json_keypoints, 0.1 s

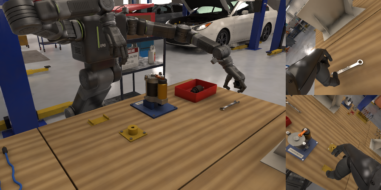R 306 -133 1102, -33 11 -94, 94 -9 -34, 59, tips 15 10 124, 24 84 125, 6 84 125, -10 40 66, -21 39 60. L 648 369 881, 0 0 -100, -100 7 0, 25, tips 16 -19 107, 16 -75 108, 7 -44 74, -10 -41 66, -22 -39 59. Base. Camera 1030 -723 1312, -64 66 -39, 72 69 -2
{"right": {"points": [345.9, -146.3, 1214.5, 269.2, -129.5, 1115.4, 343.7, -136.4, 1088.6], "thumb": [14.7, 9.5, 124.2], "index": [23.8, 83.9, 125.5], "middle": [6.2, 84.0, 125.3], "ring": [-10.2, 40.3, 66.1], "little": [-21.2, 39.0, 59.9]}, "left": {"points": [648.2, 368.5, 1001.2, 625.6, 370.1, 881.2, 670.9, 367.0, 881.2], "thumb": [16.2, -18.9, 107.2], "index": [16.4, -74.9, 108.2], "middle": [6.6, -43.7, 73.7], "ring": [-10.2, -40.6, 65.7], "little": [-21.9, -39.5, 59.0]}, "base": [0.0, 0.0, 0.000]}

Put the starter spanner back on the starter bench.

{"right": {"points": [345.9, -146.4, 1214.4, 269.1, -129.7, 1115.4, 343.8, -136.6, 1088.4], "thumb": [14.7, 9.3, 124.2], "middle": [6.2, 84.2, 125.4], "ring": [-10.3, 39.9, 65.4], "little": [-20.8, 39.1, 60.0]}, "left": {"points": [648.5, 368.6, 1045.4, 619.2, 370.5, 925.4, 677.4, 366.5, 925.3], "thumb": [15.2, -9.5, 115.6], "index": [15.3, -83.0, 115.9], "middle": [6.6, -43.9, 73.1], "ring": [-10.2, -40.7, 65.5], "little": [-21.4, -39.9, 58.6]}, "base": [0.1, 0.0, 0.000]}
